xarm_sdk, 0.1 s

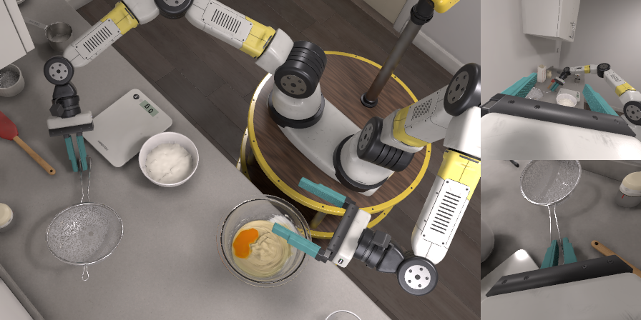R 681 -390 27, 38 64 -67, 86 -51 0, 13. L 481 130 384, 27 -96 -7, -96 -26 -11, 110. Camera 874 247 1308, -37 -25 -89, -71 69 10
right.set_servo_cartesian([680.8, -389.7, 26.9, 179.9, -48.2, 59.7])
right.set_gripper_position(102)
left.set_servo_cartesian([480.7, 129.9, 384.2, -123.9, -82.6, -130.6])
left.set_gripper_position(850)

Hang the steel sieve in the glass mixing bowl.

right.set_servo_cartesian([684.4, -382.9, 18.7, 179.8, -48.2, 59.8])
left.set_servo_cartesian([480.7, 129.9, 384.2, -123.3, -82.6, -131.2])
